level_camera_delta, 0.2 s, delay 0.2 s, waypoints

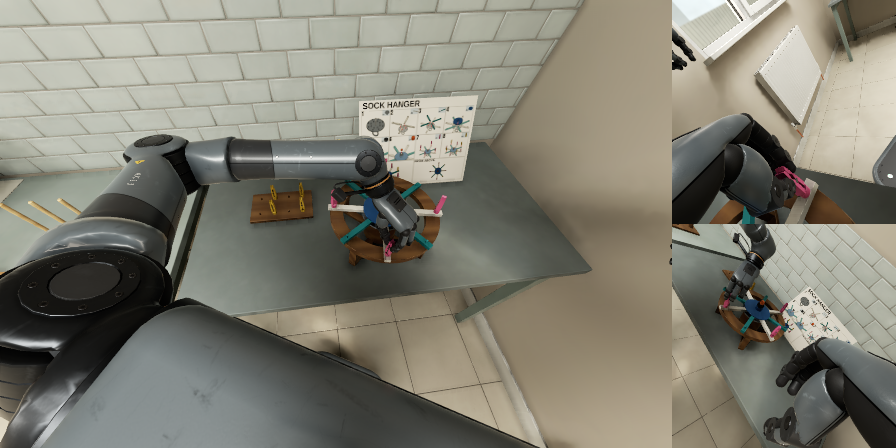R 522 293 131, 0 100 1, -53 -1 85, 38, tips 17 20 124, 26 74 124, 6 74 124, -13 40 67. L 134 474 285, 4 100 -9, -78 8 62, 0, tips 16 -38 122, 24 -58 125, 6 -51 122, -14 -43 56. Base. Camera 1445, 0 81 58, 100 0 0

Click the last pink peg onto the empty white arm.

R501501503499499500501t500499500i500500500m500500500r500500500 L499501500500500501499t504479492i499516494m500507496r500500500 B500500500
